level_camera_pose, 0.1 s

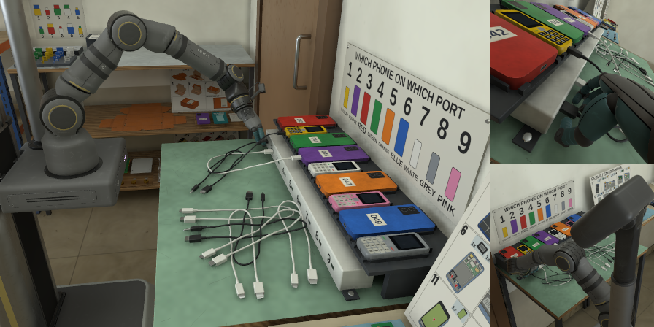R 60 486 1049, 38 92 3, 15 -4 -99, 16, tips 14 19 90, 14 59 91, 6 36 62. Base. Camera 502, 1 46 89, 100 -1 0
R515621512538592503515496401016t500500500i500500500m500500500 B500500500

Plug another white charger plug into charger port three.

R511617512538592503515496401016
